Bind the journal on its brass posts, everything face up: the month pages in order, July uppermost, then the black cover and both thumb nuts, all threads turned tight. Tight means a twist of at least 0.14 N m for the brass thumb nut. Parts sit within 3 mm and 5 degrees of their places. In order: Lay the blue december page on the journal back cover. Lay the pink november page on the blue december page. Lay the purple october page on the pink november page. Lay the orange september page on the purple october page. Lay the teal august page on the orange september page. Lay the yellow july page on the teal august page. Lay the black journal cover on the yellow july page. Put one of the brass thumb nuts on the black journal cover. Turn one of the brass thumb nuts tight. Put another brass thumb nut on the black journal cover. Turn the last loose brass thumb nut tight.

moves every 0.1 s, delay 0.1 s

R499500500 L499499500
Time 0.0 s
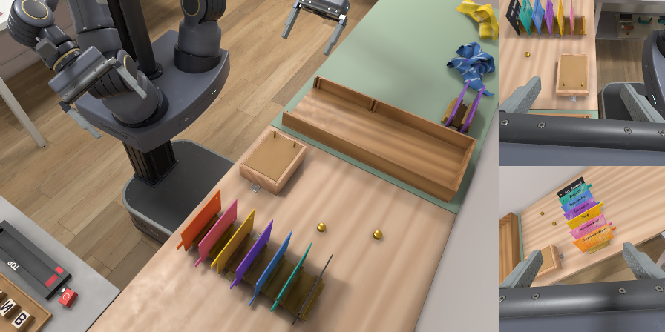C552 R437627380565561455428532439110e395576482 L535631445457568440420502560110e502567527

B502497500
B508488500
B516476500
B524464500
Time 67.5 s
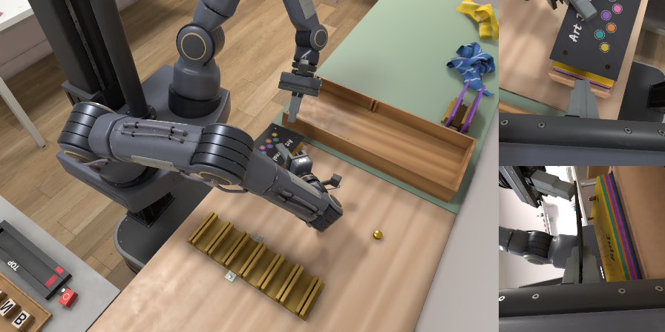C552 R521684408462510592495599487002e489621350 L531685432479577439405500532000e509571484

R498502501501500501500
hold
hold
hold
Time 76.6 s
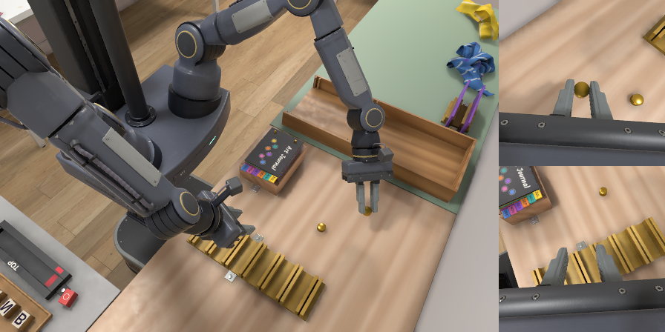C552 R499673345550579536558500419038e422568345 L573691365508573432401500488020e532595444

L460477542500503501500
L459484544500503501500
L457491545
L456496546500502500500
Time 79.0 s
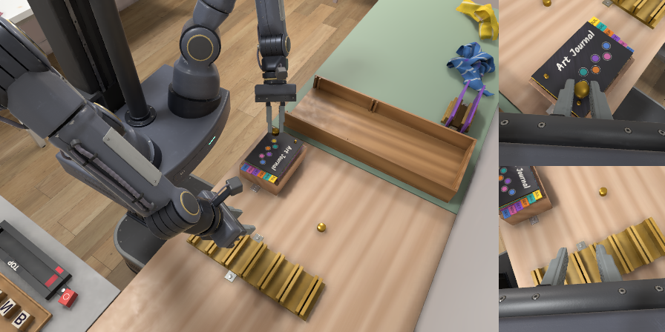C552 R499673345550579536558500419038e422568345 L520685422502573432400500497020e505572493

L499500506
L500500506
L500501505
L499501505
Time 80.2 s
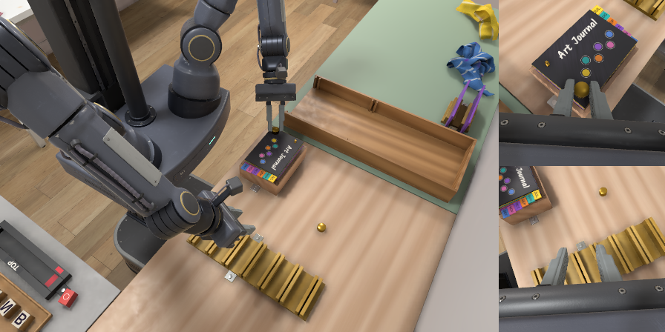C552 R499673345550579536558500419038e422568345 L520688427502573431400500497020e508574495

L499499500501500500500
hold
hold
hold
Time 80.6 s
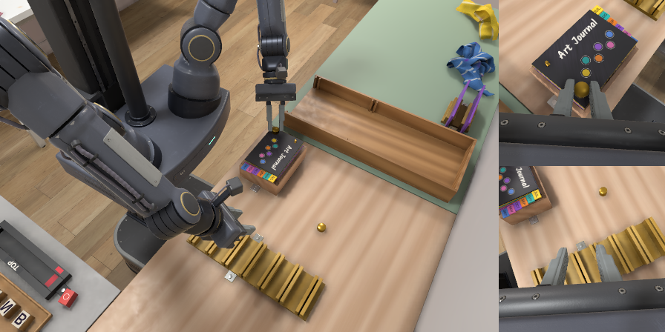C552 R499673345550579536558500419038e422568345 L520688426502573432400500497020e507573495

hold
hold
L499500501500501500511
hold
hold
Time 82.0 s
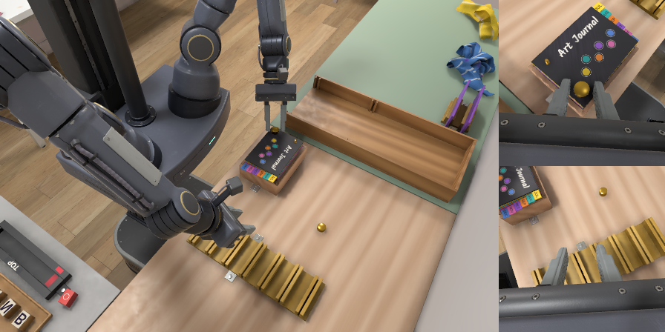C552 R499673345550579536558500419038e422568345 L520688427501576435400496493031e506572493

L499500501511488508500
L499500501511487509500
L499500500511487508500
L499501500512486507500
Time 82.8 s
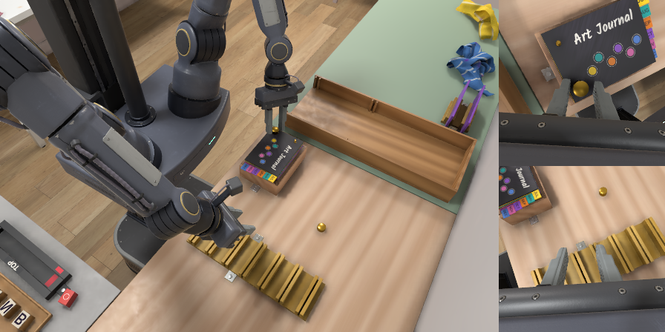C552 R499673345550579536558500419038e422568345 L520689427501595468415484450031e495563470

L499502501516479505500
L499501501518477504500
L500501501516480503500
L500501501512485501469e479507455
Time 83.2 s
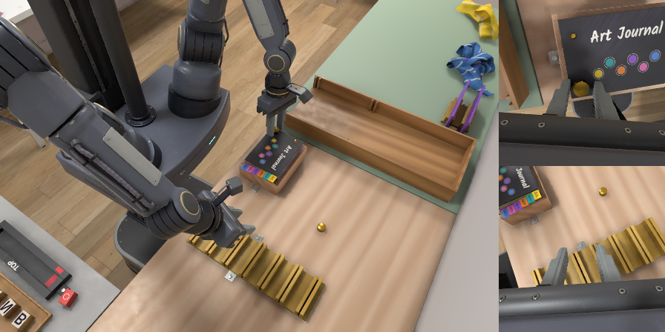C552 R499673345550579536558500419038e422568345 L520690427500600491435494424031e485563449

L499501501507491500500
hold
hold
L500500501
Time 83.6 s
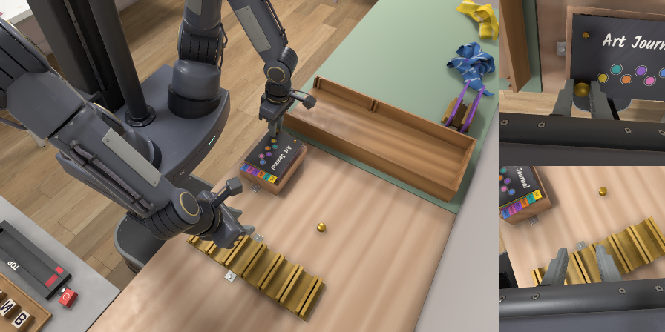C552 R499673345550579536558500419038e422568345 L520690427500600500444500417020e481564441

hold
hold
hold
L500500501500523500500e502501500
L500500501500545501500
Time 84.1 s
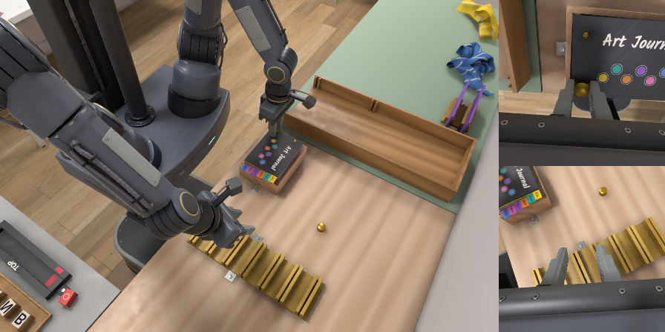C552 R499673345550579536558500419038e422568345 L520690427500600500440500420020e481564442

L500500501500553501500
L500500501499554501500
L499500501499553501500
L499500501500555500500
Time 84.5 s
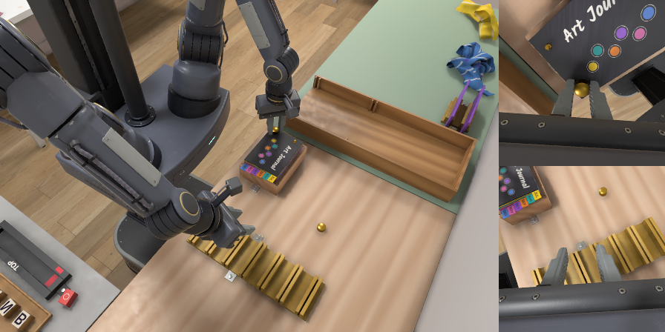C552 R499673345550579536558500419038e422568345 L520690427500600500400500497020e487563449

L499500501500554500500
L499500500500553501500
L500500500500555501500
L500500501500554501500
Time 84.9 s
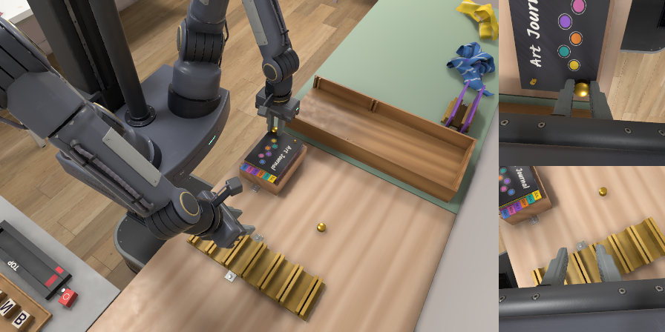C552 R499673345550579536558500419038e422568345 L520690427500600500422500563020e491563454

L500500501500554500500
L499501500500554500500
L499501500501555500500
L499500500501554500500
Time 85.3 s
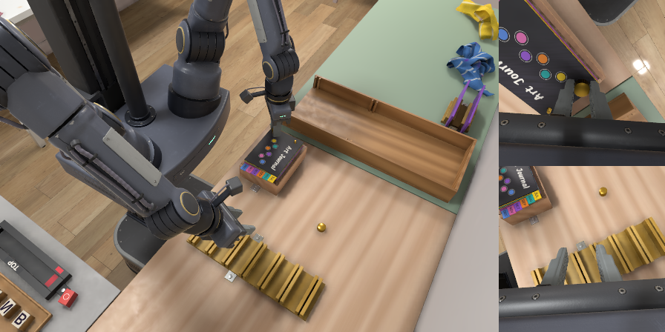C552 R499673345550579536558500419038e422568345 L520690427501600500492500600020e496564461

L499500500501554500500
L499500501501553500500
L499500501501554500500
L499500501501553500500
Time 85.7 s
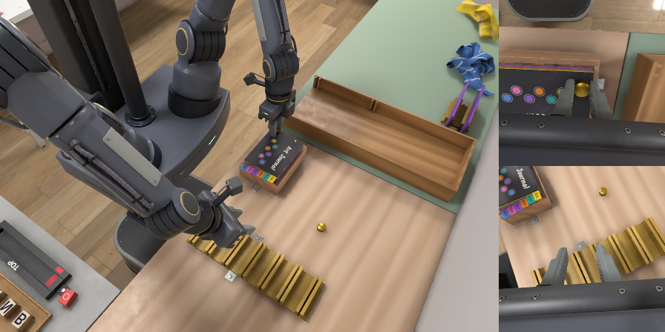C552 R499673345550579536558500419038e422568345 L520690427500600500567500574020e501566465

L499500501500553500500
L499500500500554500500
L499500500500554499500
L500500501500555499500
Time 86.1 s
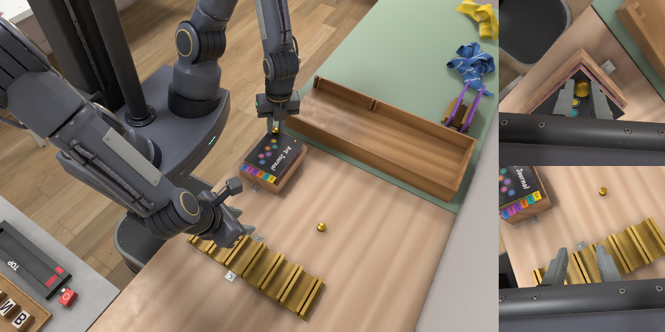C552 R499673345550579536558500419038e422568345 L520690427500600499600500502020e504567470

L500500501500553500500
L499500501500554500500
L499500501500554499500
L499500501500554499500
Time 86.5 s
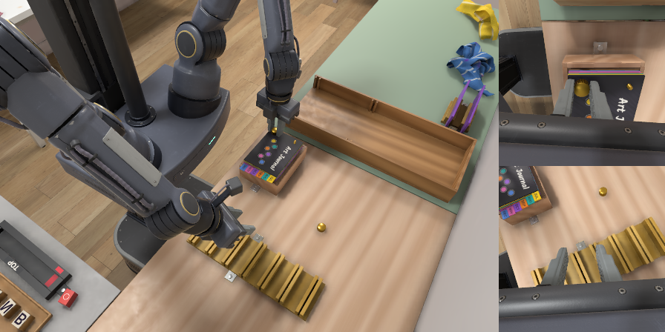C552 R499673345550579536558500419038e422568345 L520690427500600500570500429020e508569473

L499500501500554500500
L499500501500555500500
L499500501500554500500
L499500501500554500500
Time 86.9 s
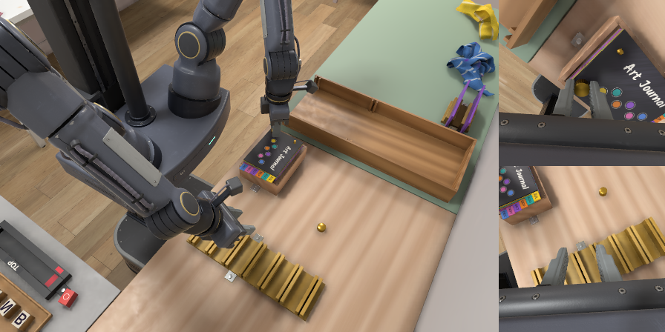C552 R499673345550579536558500419038e422568345 L520690427500600500497500400020e510571476

L499500501500555500500
L499500501500554500500
L499500501500554500500e511509509
L500500501500550501500
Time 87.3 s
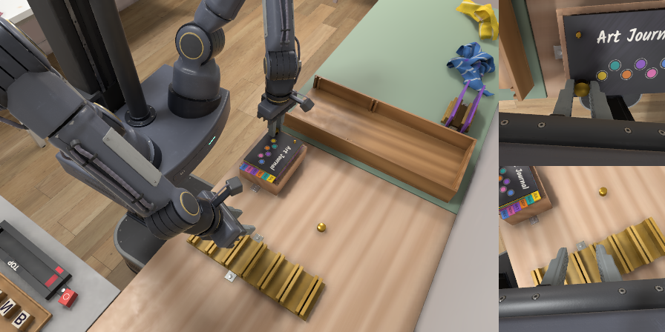C552 R499673345550579536558500419038e422568345 L520690427500600500425500434020e514573479

L500500501500532501500
L500500500500512500500
L499500500
hold
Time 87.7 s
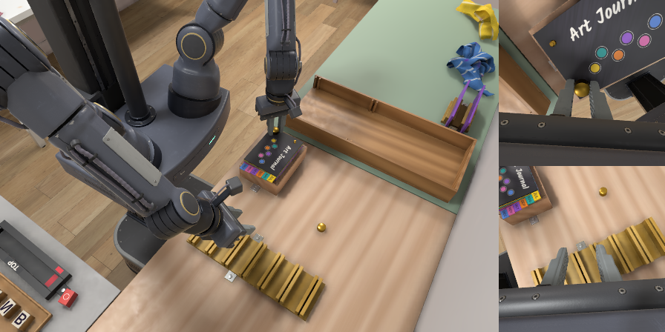C552 R499673345550579536558500419038e422568345 L520690427500600501406500467020e516575482

L499500500499499500510
L499500500500499500509
hold
hold
hold
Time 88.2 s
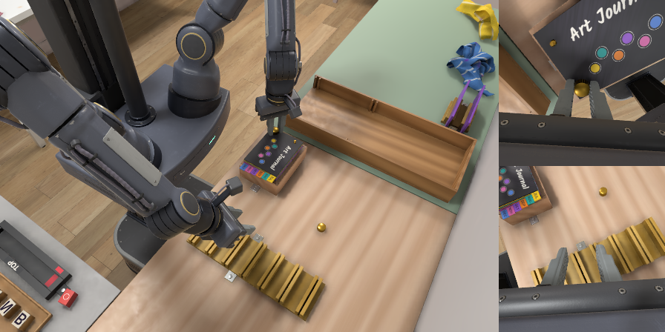C552 R499673345550579536558500419038e422568345 L520690427500600501406500466021e516575481

hold
L499500501499496500500
L499500501499476500500
L500499501500455500500
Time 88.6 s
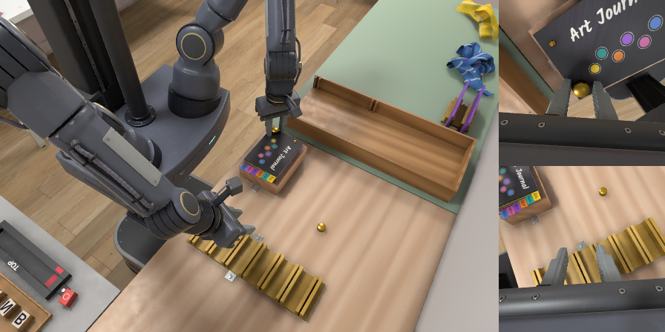C552 R499673345550579536558500419038e422568345 L520691427500600500408500460029e516575481

L500499500500445500500
L499499500500443500500
L499499501500442500500
L499499501500442500500
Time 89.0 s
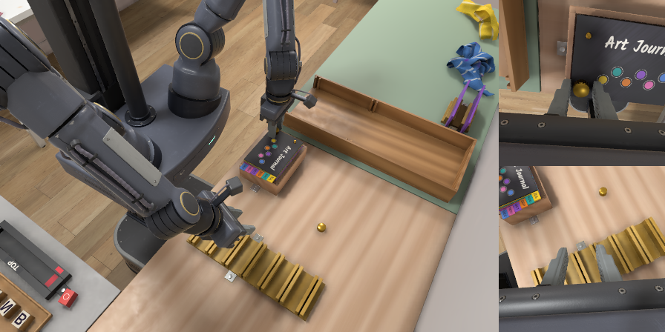C552 R499673345550579536558500419038e422568345 L520691427500600500456499410029e513573479

L499500500500443500500
L499500500500442500500
L500499500500442500500
L500499501500442500500
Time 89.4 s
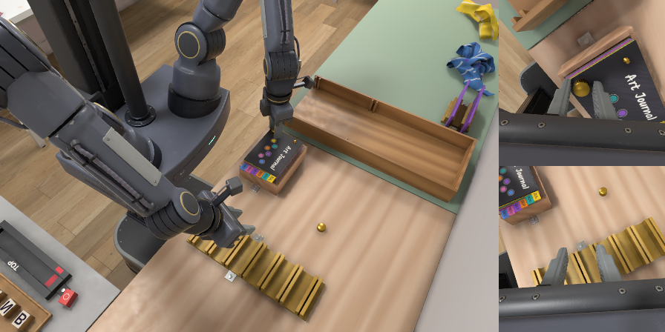C552 R499673345550579536558500419038e422568345 L520691427500600499540500408029e510570475

L500500501500443500500
L499500501500442500500
L499499501500442500500
L499499500500442500500
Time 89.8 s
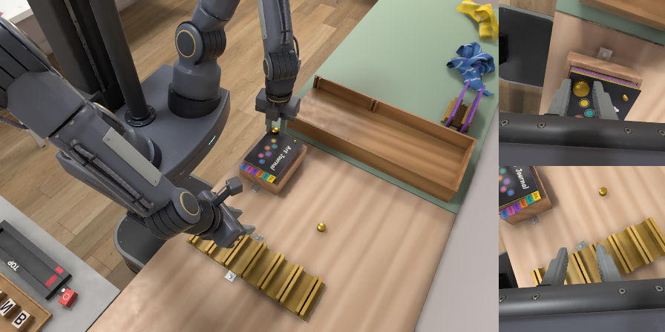C552 R499673345550579536558500419038e422568345 L520691427500600499596500471029e507568472

L499500500500443500500
L499500501500442500500
L499499501500443500500
L499499501500442500500
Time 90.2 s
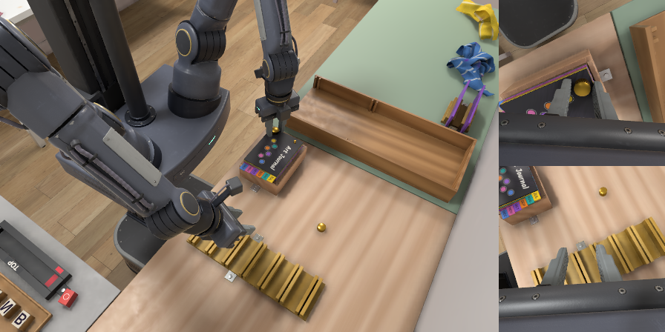C552 R499673345550579536558500419038e422568345 L520691427501600500584500554029e503567468

L500500500500443500500
L500500500500442500500
L499499501500442500500
L499499501500442500500
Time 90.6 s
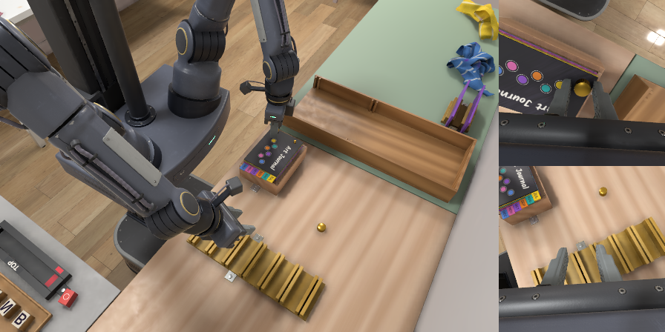C552 R499673345550579536558500419038e422568345 L520691427500600501502499600029e498565462

L499500501500444500500
L499500500500442500500
L499499500500442500500
L500499501500442500500
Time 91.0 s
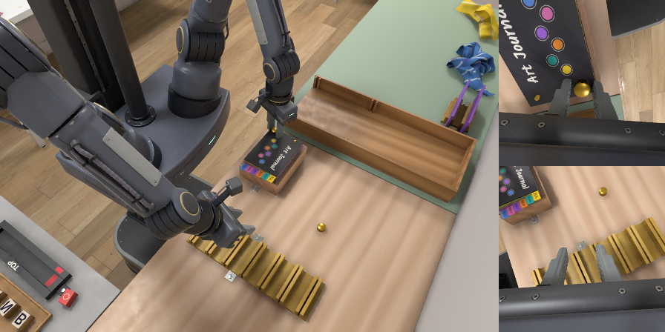C552 R499673345550579536558500419038e422568345 L520691427500600501434499575029e495564457

L500500501500443499500
L499500501500443499500
L499500501500444500500
L499500501500442500500
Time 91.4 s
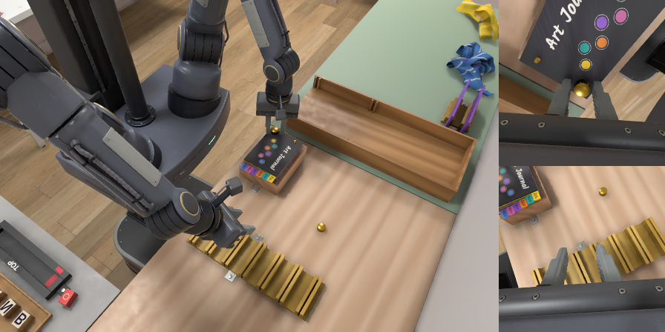C552 R499673345550579536558500419038e422568345 L520691427500600500400500498029e489564450

L499499500500443500500e481504475
L499499501500447500471e473507465
L500499500500467500500
L500500500500489499500
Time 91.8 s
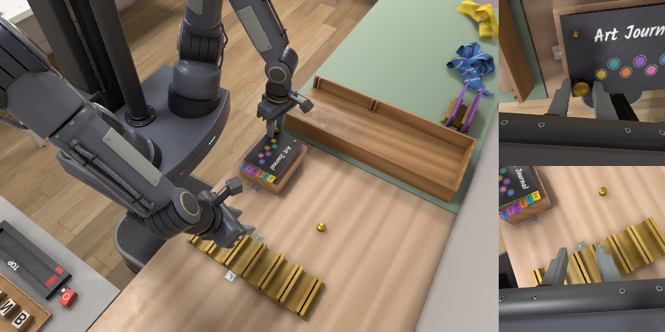C552 R499673345550579536558500419038e422568345 L520690428499600500436499423029e480565439

L500500501
hold
hold
hold
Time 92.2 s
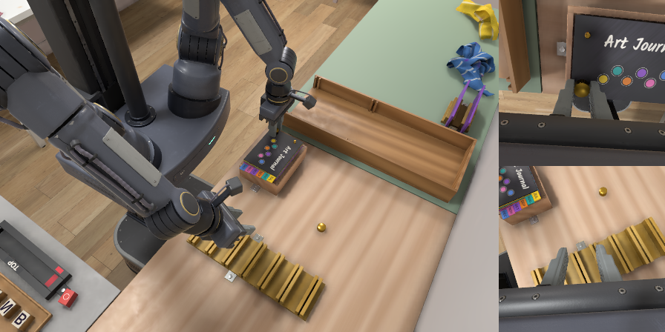C552 R499673345550579536558500419038e422568345 L520691427500600500444500417020e478566436

hold
L499499501500523500500
L499500501500546501500
L500500501500554501500
L500499501499554500500
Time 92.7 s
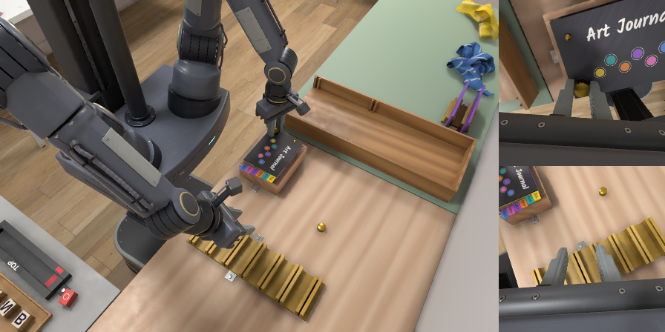C552 R499673345550579536558500419038e422568345 L519691427500600501414500449020e481565440

L500500501499554500500
L499500501500553500500
L500500501500554500500
L500500501500554501500
